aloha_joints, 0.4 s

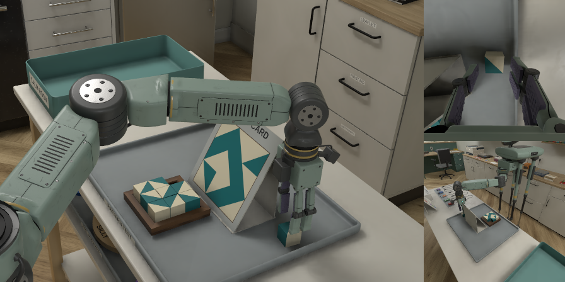R joints -50 105 96 76 74 87 -22, 817 124 74, 0 0 -100, -6 -100 0, 52. Torso joints 619. Base. Camera 224 -618 828, 41 74 -53, 89 -46 4
[-0.877, 1.829, 1.678, 1.333, 1.292, 1.527, -0.381, 0.44, 0.619, 0.000, 0.000, 0.000]

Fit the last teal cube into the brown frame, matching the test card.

[-0.878, 1.811, 1.694, 1.343, 1.308, 1.505, -0.387, 0.10, 0.619, 0.000, 0.000, 0.000]
